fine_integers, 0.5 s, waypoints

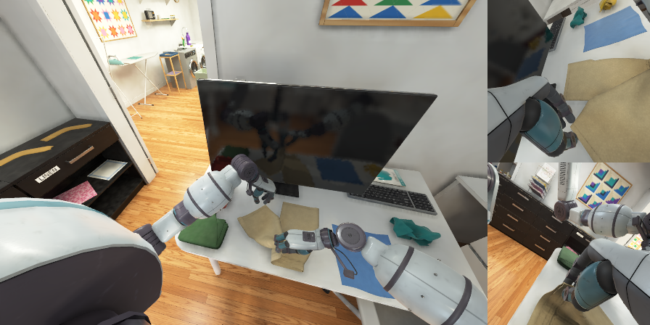R 385 -3 384, -9 37 -92, -22 90 38, 0, tips 22 52 152, 28 73 155, 5 69 154. L 557 154 397, -8 11 -99, -65 75 13, 17, tips 21 -39 153, 30 -77 155, 6 -77 155. Base. Head 25 43. Camera 102 36 1079, 66 31 -68, 43 -90 0
38543,-254,38355,3595,-30188,-6009,0,2180,5228,15164,2760,7314,15456,527,6911,15407,55662,15384,39661,10765,-29058,-1993,1730,2053,-3908,15270,3047,-7691,15503,559,-7664,15450,0,0,0,4417,7469

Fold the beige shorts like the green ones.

38532,-269,38356,3595,-30195,-6006,0,2517,8103,13831,2875,4903,14458,628,5879,14912,49284,20424,36091,14075,-28240,14,2529,2131,-3583,15364,2982,-7981,15452,558,-7929,15449,4,0,0,4417,7469
